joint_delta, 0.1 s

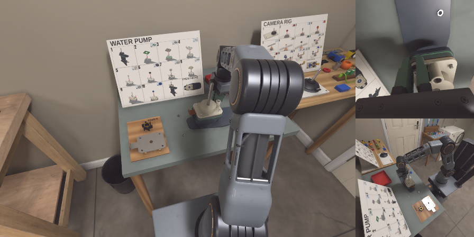R joints 20 24 92 1 66 -112, 506 -155 99, -2 3 -100, -100 -3 2, 9. Torso joints 424. Base. Head -14 49. Camera 16 147 590, 64 -16 -75, -25 -97 0

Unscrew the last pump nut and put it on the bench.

R497506491500502328491
